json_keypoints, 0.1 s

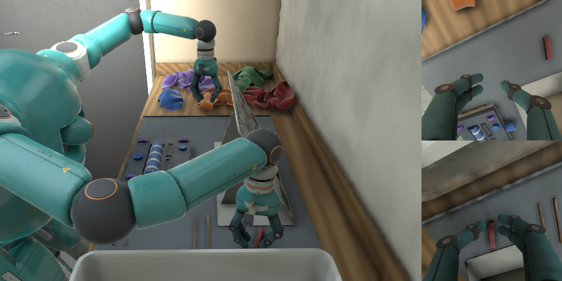R 597 -261 49, 0 -1 -100, -94 34 0, 21, tips 0 -20 146, 12 19 146, -12 18 147. L 497 360 134, 0 -1 -100, 89 -45 1, 30, tips 0 24 145, 12 -23 146, -12 -22 146. Base. Camera 490 -807 606, 2 87 -49, 100 -2 0
{"right": {"points": [596.9, -259.4, 169.2, 615.8, -267.9, 49.3, 577.3, -253.9, 49.2], "thumb": [0.0, -19.6, 145.6], "index": [11.5, 18.5, 146.4], "middle": [-11.5, 18.3, 146.8]}, "left": {"points": [496.4, 360.5, 253.8, 518.7, 348.4, 133.9, 474.6, 370.7, 133.6], "thumb": [0.0, 24.2, 145.2], "index": [11.5, -22.6, 146.4], "middle": [-11.5, -22.4, 146.1]}, "base": [0.0, 0.0, 0.000]}

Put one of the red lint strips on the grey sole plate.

{"right": {"points": [601.2, -249.9, 160.2, 619.9, -258.3, 40.3, 581.7, -244.6, 40.2], "thumb": [0.0, -19.4, 145.8], "index": [11.5, 18.7, 146.4], "middle": [-11.5, 17.8, 146.8]}, "left": {"points": [496.3, 360.5, 253.8, 518.8, 348.3, 133.9, 474.5, 370.7, 133.6], "thumb": [0.0, 23.5, 145.5], "index": [11.5, -22.6, 146.3], "middle": [-11.5, -21.8, 146.1]}, "base": [-0.1, 0.0, 0.000]}
